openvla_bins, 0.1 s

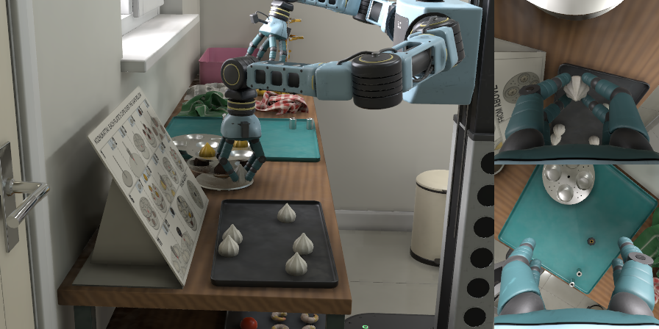R 49 -299 2102, -30 95 11, -53 -26 81, 112, tips 18 -66 131, 19 66 131, -19 66 132, -19 -66 131. L -15 18 1556, -2 96 30, 98 -5 21, 14, tips 19 15 131, 19 -16 130, -19 -16 131, -19 15 131. Base. Camera 564, 1 -95 -30

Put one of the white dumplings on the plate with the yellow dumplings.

128 128 128 128 128 128 254 128 128 128 128 128 128 128 128 128 128 128 128 123 113 137 129 127 126 0 128 128 128 128 128 128 128 128 128 128 128 128 128 128 128
